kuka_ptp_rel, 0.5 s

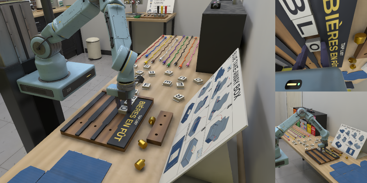R joints -10 53 -43 98 32 56 21, 577 -163 38, 1 -1 -100, 100 0 1, 35. Torso joints 511. Base. Camera 868 -736 473, -34 80 -49, 93 38 -4

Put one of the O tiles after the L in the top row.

PTP_REL {A1 -1.38, A2 -0.43, A3 -0.08, A4 0.77, A5 -0.05, A6 -0.22, A7 1.08}
GRIP(49.5)
